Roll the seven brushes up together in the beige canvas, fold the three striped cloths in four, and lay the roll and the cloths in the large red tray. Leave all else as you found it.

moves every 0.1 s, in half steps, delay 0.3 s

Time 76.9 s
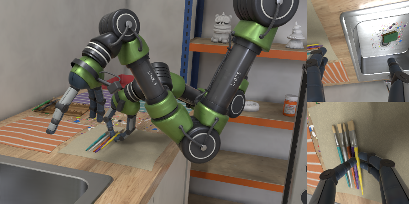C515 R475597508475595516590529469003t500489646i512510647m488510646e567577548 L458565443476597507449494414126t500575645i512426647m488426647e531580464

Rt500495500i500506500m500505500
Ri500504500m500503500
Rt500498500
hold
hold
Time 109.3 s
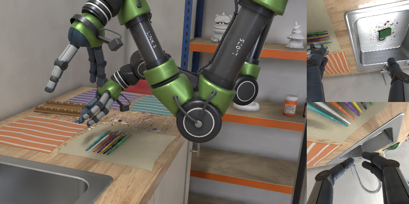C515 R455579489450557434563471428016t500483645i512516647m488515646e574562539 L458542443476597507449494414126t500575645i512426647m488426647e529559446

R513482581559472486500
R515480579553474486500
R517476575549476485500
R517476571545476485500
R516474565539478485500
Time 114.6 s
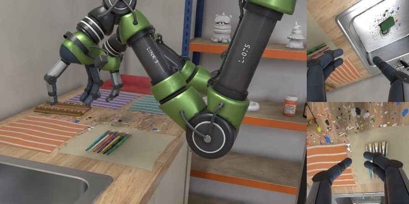C515 R462572532493600503592508462025t500478645i512520646m488520646e558560527 L455552444479597507426488434064t500541646i512461647m488461647e535562431

R500506500500498498500 L502530556494530500500t500493498i500505499m500505499
R500506500 L502530556494530500500t500497500i500503500m500503500
R500506500500498498500 L500530554494532500500t500494499i500505499m500505499
R500508500500496498500 L500530554494532498500t500486496i500512497m500512497
R500508500 L498530554494532496500t500497499i500503499m500503499
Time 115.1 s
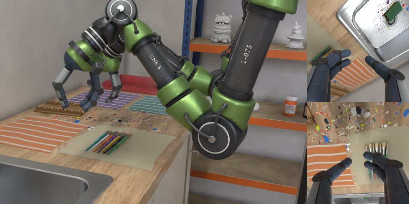C515 R462574532494600502593506464025t500478645i512520646m488520646e558560527 L455558457480598506413485453029t500524645i512477646m488477646e539563432

R500508500500496498500 L498530554496532494500t500503501i500498501m500498501
R498508502 L494530555495532492500i500495502m500495502
R498508502500498498500 L493530553495532492500
R500508500500498498500 L492530553495534492500
R500506500498498496500 L492530553495534492500
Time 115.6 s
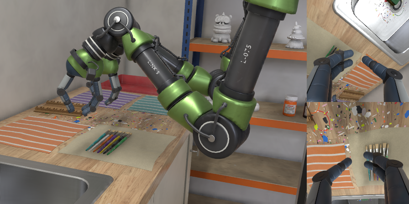C515 R461576532496600501594504466025t500478645i512520646m488520646e558559527 L454565468484599505404486475021t500519644i512481646m488481646e540563433

R500506500 L490530553495534492500
R500508502500498498500 L490532553493534492500
R500508500500496498500 L486532553493534492500
R500508500 L485532551493536492500
R500508500500496498500 L483530549495534490500
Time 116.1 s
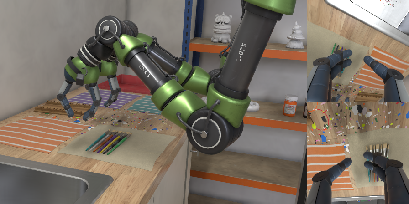C515 R461577532498600501595502468025t500478645i512520646m488520646e557559528 L452571478491599504400491496024t500521645i512480647m488480647e537562436

R500508500500498498500 L485528545495532492500
R500506500498498498500 L486522535496526494500
R500504500 L492514525498520496500
L495508514
hold
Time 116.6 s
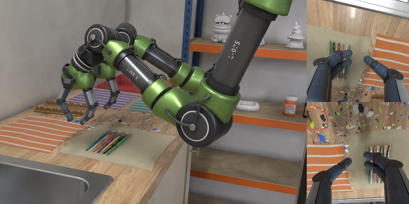C515 R460579533499600501595501470025t500478645i512520646m488520646e557559528 L449578490498600501403498523024t500521645i512480647m488480647e531560440

hold
hold
L502498498500500500500
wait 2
R502498498 L502498500
hold
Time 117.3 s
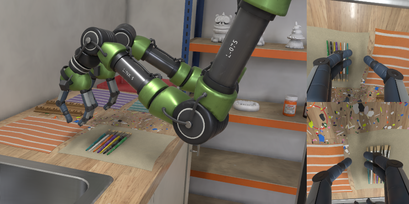C515 R460580533500600500595500470025t500478645i512520646m488520646e556559528 L448580492500600500404500530024t500521645i512480647m488480647e529559442

hold
R500508498 L502508500
R498520500500500498500 L500520500
R498532500 L498532500500500498500
R498538502 L496538502
R498544500500500498500 L496542502500500498500
R498546500 L496546500
R500546500 L498546500500500498500
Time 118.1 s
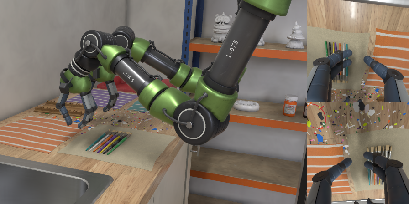C515 R460583533500600500595499470025t500478645i512520646m488520646e557559528 L447583492500600500404500530024t500521645i512480647m488480647e530560441

R500544500 L500546500
R502540500500500500500 L500540500
R502534500 L502536500
R502528500 L502528498
R502522500 L502522498
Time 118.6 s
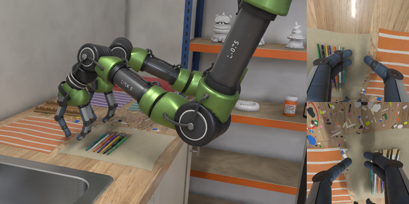C515 R459592533502600500595498470025t500478645i512520646m488520646e558560528 L446592493502600500405502530024t500521645i512480647m488480647e531560440

R502514500 L502514498
R502510500 L502508500
hold
hold
hold
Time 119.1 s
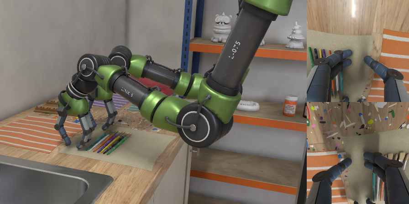C515 R459598533502600499595498470025t500478645i512520646m488520646e560560528 L446598493502600500405502530024t500521645i512480647m488480647e532560440

R502502500 L502502500
L502504500
R502504500
Lt500501501
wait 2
Rt500504500i500496500m500496500 Lt500496500i500505500m500505500
Lt500495500
Ri500496500 Li500505500m500505500
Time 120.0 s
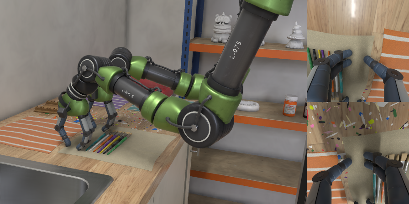C515 R459599533501600500595499470024t500479645i512520646m488520646e560560528 L446599493501600500404501530024t500521645i512480647m488480647e532560439

Rt500503500i500496500m500496500 Lt500496500i500505500m500505500
Rt500503501i500496501m500496501 Lt500496500i500505500m500505500
Rt500503501i500496501 Li500505500m500505500
Rt500503501i500495500m500496500 Lt500496501i500505500m500505500
Rt500504500i500494500m500494500 Lt500497501i500505500m500505500
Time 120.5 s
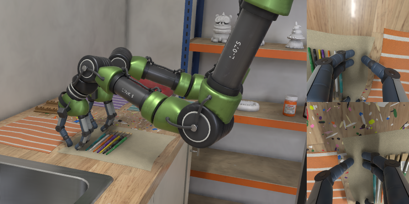C515 R459599533501600500595499470016t500483645i512516646m488516646e560560528 L446599493501600500405501530014t500516645i512485647m488485647e532560439

Rt500505500i500494500m500494500 Lt500496501i500505500m500505500
Rt500505500i500495500m500495500 Lt500496500i500505500m500505500
Ri500494500m500494500 Lt500495500i500505500m500505500
Rt500505500m500494500 Lt500495500i500505500m500506500
Rt500501499i500498499m500494499 Lt500495500i500506500m500506500
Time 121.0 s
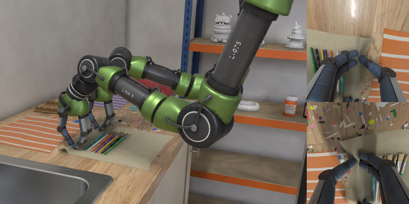C515 R459599533501600500595499470003t500489645i512509647m488509647e560560528 L446599493502600500405502530000t500509645i512492647m488493647e532560440

Rt500501499i500498499m500498499 Lt500497499i500504499m500504499
Rt500505498i500495498m500496498 Lt500492497i500507497m500507497
Rt500508497i500493497m500494497 Lt500489494i500510495m500510495
R502502500t500509497i500493497m500493497 Lt500489495
hold
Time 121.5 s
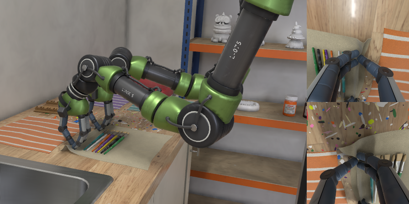C515 R459599533501600499595498470000t500491645i512505647m488504647e560560528 L446598493502600500405502530000t500507647i512495648m488495648e532560440

hold
hold
R502500500 L502502498
R504496500t500513494i500489495m500490495 L502500498t500485493i500513494m500513494
R504490500500500502500t500518491i500485493m500486493 L504494498500500502500t500479489i500517491m500517491
R506484500m500485493 L504486498500500504500
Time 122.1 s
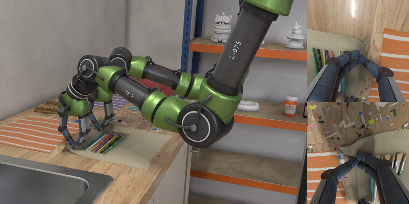C515 R459599533501600499595499470000t500493645i512505646m488504646e560560528 L446599493502600500405502530000t500507646i512496647m488496648e532560440

R506480498502500506500 L506480496500500506500i500517491m500517491
R508478497503500508500 L508478495503500508500
R510478497505500510500t500518490 L510478495503500510500
R510480497503500510500 L512480495503500510500
R512482497503500510500 L512480497503500510500
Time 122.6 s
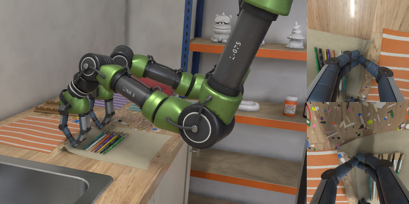C515 R459597533500600500595500470000t500493645i512504646m488503646e561560528 L446597493500600500405500530000t500506646i512496647m488496647e533561439

R514484497503500510500 L512482497503500510500
R512484497503500508500 L512486495503500508500
R512488497502500506500 L510488495503500508500
hold
L504496498500500502500
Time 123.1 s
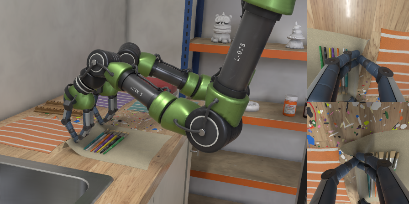C515 R461593532493600502595507470000t500493645i512504646m488503646e565562528 L448593492493600502405493530000t500506646i512496647m488496647e536562437

hold
hold
hold
R502498500
hold
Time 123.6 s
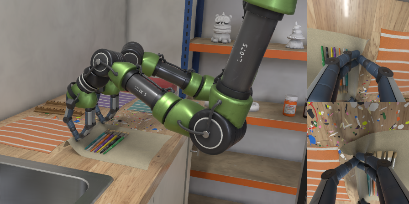C515 R462592532491600503595510471000t500493645i512504646m488503646e567562527 L449592492490599503405490530000t500506646i512496647m488496647e538562436

hold
hold
hold
hold
hold
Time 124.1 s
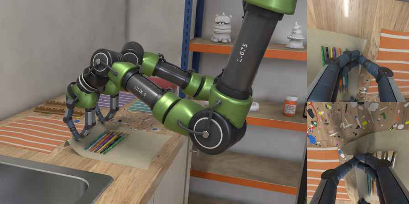C515 R462592532491600503595510471000t500493645i512504646m488503646e567562528 L449592492491600503405490530000t500506646i512496647m488496647e538562436

hold
hold
hold
hold
hold
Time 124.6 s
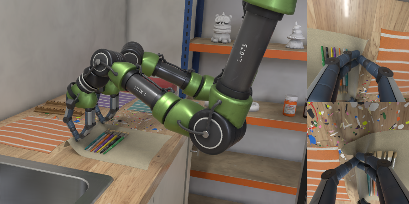C515 R462592532491600503595510471000t500493645i512504646m488503646e567562527 L449592492491600503405490530000t500506646i512496647m488496647e538562436

hold
hold
hold
hold
hold
hold
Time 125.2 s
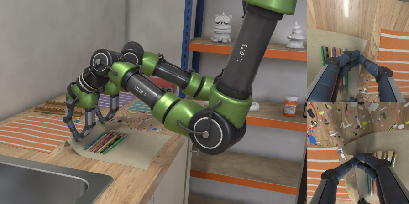C515 R462592532491600503595510471000t500493645i512504646m488503646e567562527 L449592492491600503405490530000t500506646i512496647m488496647e538562436

hold
hold
hold
hold
hold
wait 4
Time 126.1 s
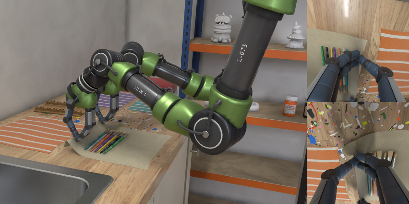C515 R462592532491600503595510471000t500493645i512504646m488503646e567562527 L449592492491600503405490530000t500506646i512496647m488496647e538562436

R504496500 L504496498
R506492500502500502500 L508492497500500502500
R510488497502500504500 L510488497500500504500
R514484497 L514484495
R516482497500500504500 L514482495502500504500
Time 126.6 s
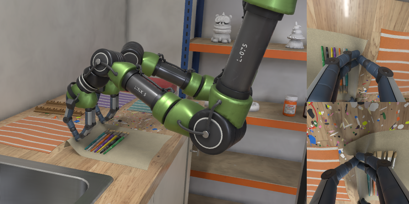C515 R462592532491600503595510471000t500493645i512504646m488503646e567562528 L449592492491600503405490530000t500506646i512496647m488496647e538562436

R516482497502500504500 L516482495502500504500
R516484495502500506500 L516482495502500506500
R516484495 L516482495
R518484495500500504500 L516484495500500506500
R518484495500500504500 L518484495
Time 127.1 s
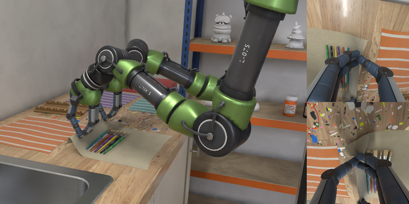C515 R465589531488599504595513471000t500493645i512504646m488503646e570563527 L452589491488599504405487530000t500506646i512496647m488496647e540563435

R518484495502500504500 L518484495502500504500
R518484495502500504500 L518484493502500504500
R518484495502500504500 L518484493502500504500
R520484495500500504500 L518484493500500504500
R520486495500500504500 L520486493500500504500
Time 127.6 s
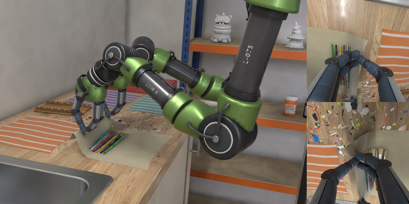C515 R467586530485599505594516471000t500493645i512504646m488503646e573564527 L454586490485599505406484530000t500506646i512496647m488496647e543564433

R520488495502500506500 L520488493500500506500
R522490495502500506500 L522492493502500506500
R524492494502500506500 L522492493502500506500
R524494494502500506500 L524494492502500506500
R522496493502500506500 L522494493502500506500
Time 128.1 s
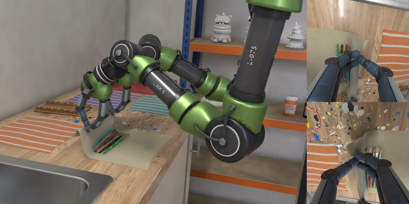C515 R471583529481598506594519471000t500493645i512504647m488503646e577564527 L458583489481598506406481529000t500506646i512496647m488496647e547564430

R520496495502502506500 L520496493500500506500
R516498495 L516498495500500504500
hold
R506498500500500502500 L506498498500500502500
hold
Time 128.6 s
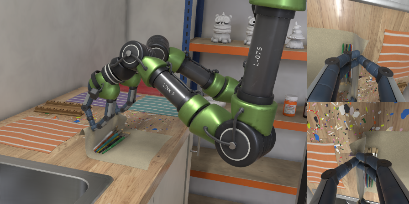C515 R475582528477597507593524471000t500493645i512504646m488503646e583565527 L462582488477597507407476529000t500506646i512496647m488496647e551565427

hold
hold
hold
hold
hold
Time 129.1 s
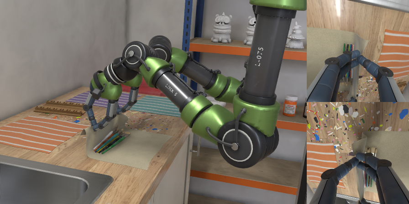C515 R476582528476597507592525471000t500493645i512504646m488503646e585565528 L463582487476597507408475529000t500506646i512496647m488496647e553565426

R502500500
hold
hold
hold
hold
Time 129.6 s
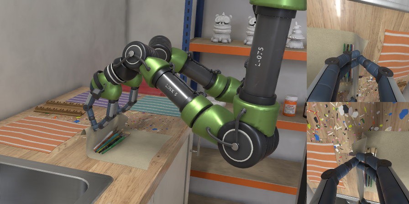C515 R476582528476597507592525471000t500493645i512504646m488503646e585565528 L463582487476597507408475529000t500506646i512496647m488496647e553565426

hold
hold
hold
hold
hold
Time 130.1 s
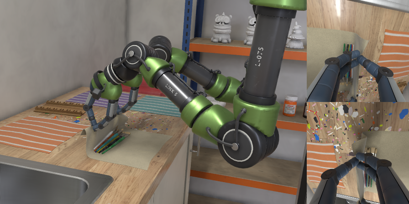C515 R476582528476597507592525471000t500493645i512504646m488503646e585565528 L463582487476597507408475529000t500506646i512496647m488496647e553565426

hold
hold
hold
hold
hold
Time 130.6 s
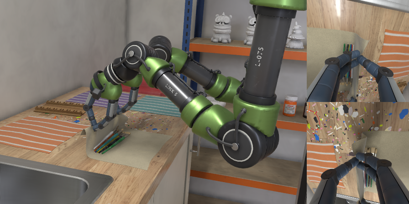C515 R476582528476597507592525471000t500493645i512504646m488503646e585565528 L463582487476597507408475529000t500506646i512496647m488496647e553565426

hold
hold
hold
Ri500486493
hold
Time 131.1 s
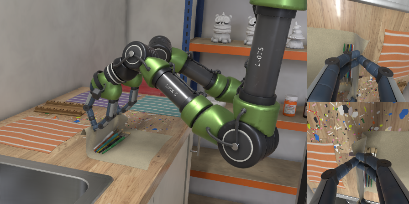C515 R476582528476597507592525471000t500493645i512504646m488503646e585565528 L463582487476597507408475529000t500506646i512496647m488496647e553565426

hold
hold
hold
hold
hold
hold
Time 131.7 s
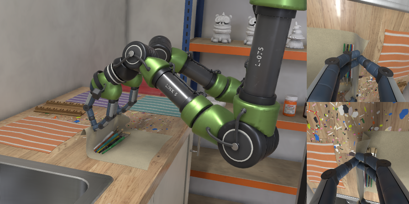C515 R476582528476597507592525471000t500493645i512503646m488503646e585565528 L463582487476597507408475529000t500506646i512496647m488496647e553565426

hold
hold
hold
hold
hold
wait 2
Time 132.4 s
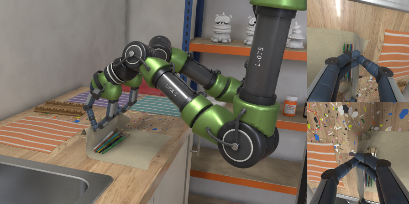C515 R476582528476597507592525471000t500493645i512503646m488503646e585565528 L463582487476597507408475529000t500506646i512496647m488496647e553565426

hold
hold
hold
hold
hold
hold
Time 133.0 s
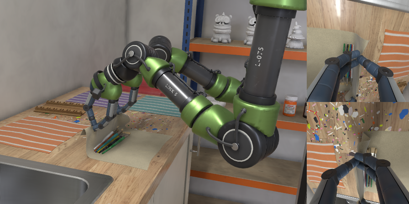C515 R476582528476597507592525471000t500495644i512500645m488503646e585565528 L463582487476597507408475529000t500506646i512496647m488496647e553565426

hold
hold
hold
hold
hold
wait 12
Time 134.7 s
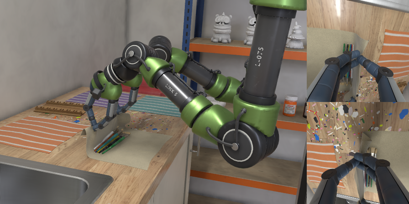C515 R476582528476597507592525471000t500495644i512500645m488503646e585565528 L463582487476597507408475529000t500506646i512496647m488496647e553565426

hold
hold
hold
hold
hold
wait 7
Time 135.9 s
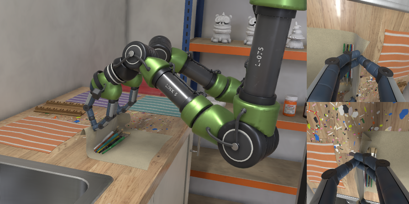C515 R476582528476597507592525471000t500495644i512500645m488503646e585565528 L463582487476597507408475529000t500506646i512496647m488496647e553565426

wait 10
R506500500500500502500 L504500498500500502500
R510502497502500504500 L508502497502500504500
R516504495502500506500 L514506495502500506500
R520506495503500508500 L520506495503500508500
R522508493503500508500 L522508493503500510500
